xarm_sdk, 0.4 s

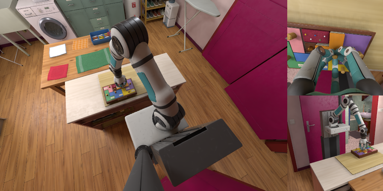R 528 158 82, 1 0 -100, -76 -64 -1, 9, tips 0 -13 145, 12 -4 145, 7 10 145, -7 11 145, -12 -4 145. Base. Camera -1 163 869, 40 -17 -90, -40 -92 0
arm.set_servo_cartesian([527.6, 158.5, 82.0, -179.6, -0.4, -49.9])
arm.set_gripper_position(51)
arm.move_thumb(0.0, -12.6, 144.9)
arm.move_index(12.1, -3.9, 145.0)
arm.move_middle(7.3, 10.3, 145.0)
arm.move_ring(-7.5, 10.6, 144.8)
arm.move_little(-12.2, -4.1, 145.0)
base.move(0.0, 0.0, 0.0)

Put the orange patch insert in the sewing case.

arm.set_servo_cartesian([527.3, 159.1, 68.2, -179.5, -0.8, -49.8])
arm.set_gripper_position(0)
arm.move_thumb(0.0, 3.5, 134.7)
arm.move_index(-10.9, 3.1, 128.0)
arm.move_middle(-6.8, -10.6, 127.9)
arm.move_ring(6.1, -9.9, 128.3)
arm.move_little(10.8, 4.9, 127.9)
base.move(0.0, 0.2, 0.0)
